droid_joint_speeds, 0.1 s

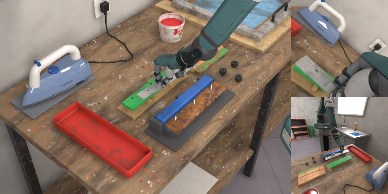R joints -38 50 103 -16 6, 529 395 105, 5 11 -99, 83 55 10, 0, tips 15 40 124, 21 53 126, 4 54 125. Torso joints 778. Base. Camera -442 640 955, 72 -14 -67, -20 -98 -1

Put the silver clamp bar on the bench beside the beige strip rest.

[0.04, 0.45, -1.05, 0.61, 0.06, 1.00, 0.000, 0.000, 0.000, 0.000, 0.000, 0.000, 0.000, 0.000, 0.000, 0.000, 0.000, 0.000, 0.00]
